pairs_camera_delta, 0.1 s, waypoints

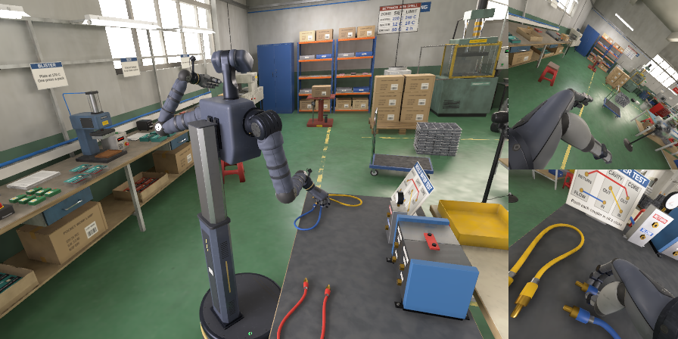R 390 203 1642, 17 83 54, 89 11 -45, 12, tips 16 37 122, 24 64 124, 7 64 124, -10 41 57, -22 41 51. L -210 -525 1699, 95 16 26, 19 33 -93, 96, tips 15 12 123, 21 -106 124, 4 -106 125, -13 -107 122, -28 -104 102. Base. Camera 867, -6 -92 -38

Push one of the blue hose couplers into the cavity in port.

R: position x=+2 y=-30 z=-55 rotation rx=+3.6 ry=+12.2 rz=+6.1 grip=-12 thumb thumb_x=+1 thumb_y=+20 thumb_z=-8 index index_x=-2 index_y=-10 index_z=-3 middle middle_x=-1 middle_y=-11 middle_z=-5 ring ring_x=+0 ring_y=+0 ring_z=+0 little little_x=+1 little_y=-1 little_z=+1 | L: position x=+0 y=+0 z=-1 | base forward=+0 left=+0 turn_left=+0.0
